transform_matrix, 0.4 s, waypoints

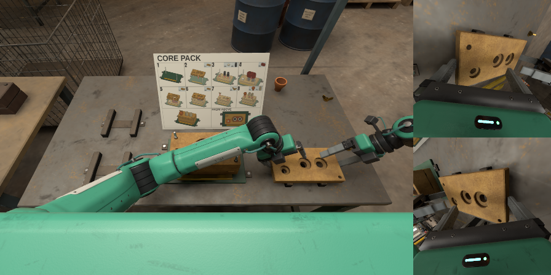R 415 -440 81, 0 59 -81, 0 -81 -59, 110. L 415 -275 78, 0 -58 -81, 2 -81 58, 110. Base. Head 0 57. Camera 124 -4 671, 54 0 -84, 0 -100 0
right matrix: 1.000 -0.001 0.001 0.415 -0.002 -0.806 0.592 -0.440 0.000 -0.592 -0.806 0.081; gripper: 0.110
left matrix: 1.000 0.016 0.001 0.415 0.013 -0.813 -0.582 -0.275 -0.009 0.582 -0.813 0.078; gripper: 0.110
base: 0.000 0.000 0.000
head: 0.000 0.995

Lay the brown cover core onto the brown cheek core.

right matrix: 1.000 0.004 -0.006 0.416 0.007 -0.764 0.645 -0.409 -0.002 -0.645 -0.764 0.118
left matrix: 1.000 0.011 0.004 0.414 0.011 -0.765 -0.643 -0.275 -0.004 0.643 -0.766 0.117
head: 0.000 0.993
